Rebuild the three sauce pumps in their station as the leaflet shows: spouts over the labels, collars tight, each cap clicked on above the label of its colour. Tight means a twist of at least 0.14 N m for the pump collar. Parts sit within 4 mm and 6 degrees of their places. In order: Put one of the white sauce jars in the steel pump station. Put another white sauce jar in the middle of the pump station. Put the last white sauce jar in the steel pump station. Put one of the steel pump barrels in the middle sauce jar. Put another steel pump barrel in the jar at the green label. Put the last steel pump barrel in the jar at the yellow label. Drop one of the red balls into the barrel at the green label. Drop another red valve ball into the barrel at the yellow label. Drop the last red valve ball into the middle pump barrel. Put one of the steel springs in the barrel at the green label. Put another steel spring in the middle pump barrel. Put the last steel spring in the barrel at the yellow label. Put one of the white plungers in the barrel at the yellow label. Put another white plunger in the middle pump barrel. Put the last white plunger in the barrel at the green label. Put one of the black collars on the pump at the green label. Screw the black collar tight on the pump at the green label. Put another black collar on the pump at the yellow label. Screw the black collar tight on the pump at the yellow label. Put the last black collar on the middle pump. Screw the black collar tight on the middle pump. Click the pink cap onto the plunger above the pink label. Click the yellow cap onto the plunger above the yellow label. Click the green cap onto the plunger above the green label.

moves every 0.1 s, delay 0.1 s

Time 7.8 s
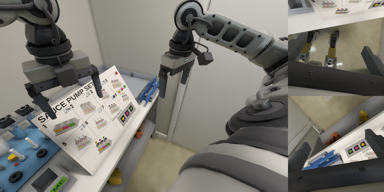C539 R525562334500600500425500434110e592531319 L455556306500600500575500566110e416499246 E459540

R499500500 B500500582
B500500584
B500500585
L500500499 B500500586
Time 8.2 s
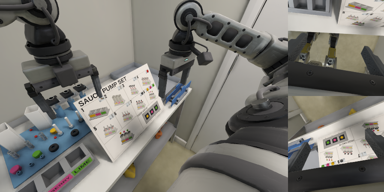C539 R525563334500600500425500434110e588531322 L455556306500600500575500566110e415499243 E459540

B500500586
B500500587
R500500500 B500500586
B500500585
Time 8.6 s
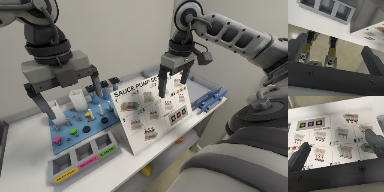C539 R525562334500600500425500434110e591531319 L455556306500600500575500566110e416499245 E459540

B500500584
B500500583
B500500580
B500500577
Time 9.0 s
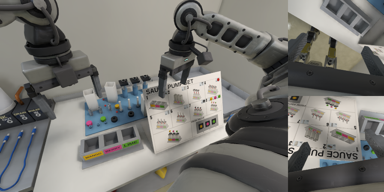C539 R525563334500600500425500434110e591531319 L455556306500600500575500566110e416499245 E459540

B500500574
B500500571
B500500567
B500500563
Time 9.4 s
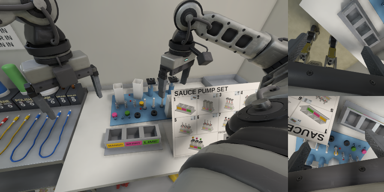C539 R525563334500600500425500434110e591531319 L455556306500600500575500566110e416499245 E459540

L501500500 B500500558
R501500500 B500500553
B500500548
B500500543
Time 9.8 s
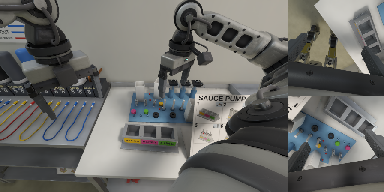C539 R525562334500600500425500434110e592531319 L455556306500600500575500566110e416499246 E459540

B500500537
L500500501 B500500531
B500500525
R501500500 L501500500 B500500519
